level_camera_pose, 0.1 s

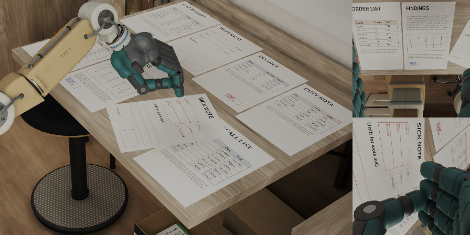R 18 835 1258, 61 77 16, 76 -63 17, 0, tips 0 9 167, 43 24 184, 14 24 184, -14 24 184, -43 24 184. L -160 639 1543, 0 100 0, 62 0 -79, 156, tips 0 97 180, 43 -93 183, 14 -93 183, -14 -93 183, -43 -93 183. Camera 1728, 3 60 80, 100 -5 0
R504709565561577516576437517000t500500500i500500500m500500500r500500500l500500500 L460660636500600500562500421156t500500500i500500500m500500500r500500500l500500500

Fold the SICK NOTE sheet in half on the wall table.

R503710569560578517576438520000
